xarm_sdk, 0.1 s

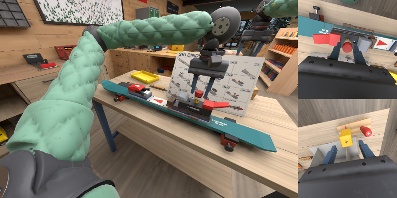R 972 -91 1116, -1 0 -100, 5 -100 0, 68. L 537 66 1028, -1 0 -100, 3 100 0, 39. Base. Camera 138 49 1223, 70 45 -55, 54 -84 0
right.set_servo_cartesian([972.0, -90.6, 1115.7, 180.0, 0.4, 3.1])
right.set_gripper_position(525)
left.set_servo_cartesian([537.3, 66.2, 1028.1, -179.8, -0.4, 178.4])
left.set_gripper_position(299)
base.move(0.0, 0.0, 0.0)

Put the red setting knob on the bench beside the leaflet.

right.set_servo_cartesian([972.2, -90.3, 1115.4, 180.0, 0.4, 3.1])
left.set_servo_cartesian([537.5, 66.9, 1028.8, -179.7, -0.4, 153.4])
base.move(-0.1, 0.0, 0.0)
